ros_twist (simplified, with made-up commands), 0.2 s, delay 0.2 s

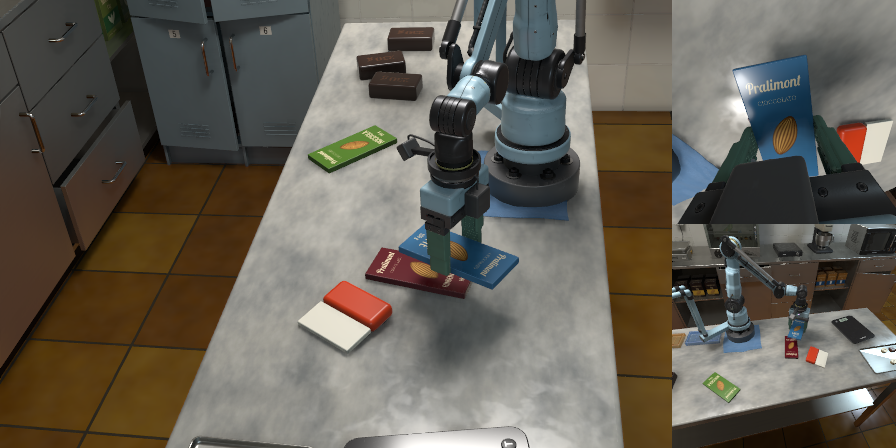R 253 194 985, 0 0 -100, 89 46 0, 69. Camera 739 1073 1757, -27 -77 -58, -91 40 -9

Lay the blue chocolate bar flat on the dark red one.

twist: {linear: {x: 0.027, y: -0.101, z: -0.060}, angular: {x: 0.02, y: 0.01, z: 0.45}}
gripper: {position: 0.064}
